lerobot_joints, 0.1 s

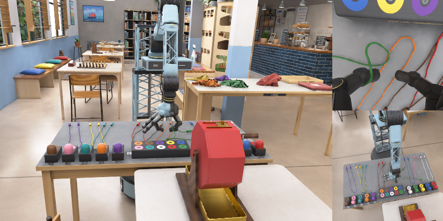R joints 10 56 -1 101 -2 26 90, 690 -122 56, -6 -2 -100, -15 -99 3, 29, tips 0 -27 158, 30 125 157, 0 25 160, -30 125 156. Torso joints 635. Base. Camera 1984 -549 614, -91 29 -31, 30 95 4
{"j1.pos": 9.6, "j2.pos": 55.8, "j3.pos": -1.0, "j4.pos": 101.3, "j5.pos": -1.6, "j6.pos": 26.1, "j7.pos": 90.2, "grip.pos": 19, "thumb_x.pos": 0.0, "thumb_y.pos": -27.2, "thumb_z.pos": 157.5, "index_x.pos": 30.3, "index_y.pos": 124.6, "index_z.pos": 156.7, "middle_x.pos": 0.0, "middle_y.pos": 25.0, "middle_z.pos": 160.2, "ring_x.pos": -30.3, "ring_y.pos": 125.2, "ring_z.pos": 156.3, "t1.pos": 635.2, "forward.pos": 0.0, "left.pos": 0.0, "turn_left.pos": 0.0}

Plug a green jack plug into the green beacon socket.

{"j1.pos": 9.3, "j2.pos": 52.7, "j3.pos": -1.2, "j4.pos": 102.4, "j5.pos": -1.0, "j6.pos": 28.1, "j7.pos": 90.3, "grip.pos": 23, "thumb_x.pos": 0.0, "thumb_y.pos": -31.2, "thumb_z.pos": 157.5, "index_x.pos": 30.3, "index_y.pos": 124.2, "index_z.pos": 156.9, "middle_x.pos": 0.0, "middle_y.pos": 29.0, "middle_z.pos": 160.2, "ring_x.pos": -30.3, "ring_y.pos": 124.2, "ring_z.pos": 157.3, "t1.pos": 635.3, "forward.pos": 0.0, "left.pos": 0.0, "turn_left.pos": 0.0}
